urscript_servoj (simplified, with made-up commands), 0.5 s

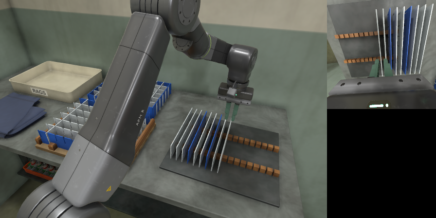R joints 17 49 64 1 67 -15, 621 -241 152, 0 1 -100, 4 100 1, 12. Torso joints 485. Base. Camera -76 -238 630, 78 29 -56, 35 -94 0
servoj([0.3010, 0.8612, 1.1083, 0.0094, 1.1736, -0.2641])
rq_move(226)
set_torso([0.485])
set_base([0.000, 0.000, 0.0000])

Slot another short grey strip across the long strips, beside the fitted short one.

servoj([0.3078, 0.8668, 1.0975, 0.0058, 1.1754, -0.2687])
